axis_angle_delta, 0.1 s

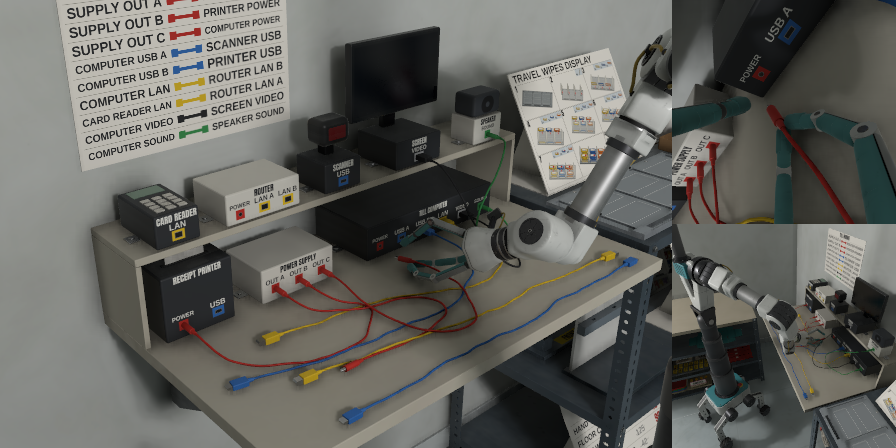R 505 -505 874, 85 -24 -46, -45 11 -89, 25, tips 0 -43 199, 6 3 200, -6 3 200. Base. Camera 107 860 1621, 35 -84 -42, -93 -38 -1

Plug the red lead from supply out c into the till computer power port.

position: 0.0 0.1 0.2; rotation: 0.11 -0.99 0.00 1.5; gripper: 2.4; index: 0.0 0.0 0.0; middle: 0.1 0.0 -0.1
base: 0.0 0.0 0.0
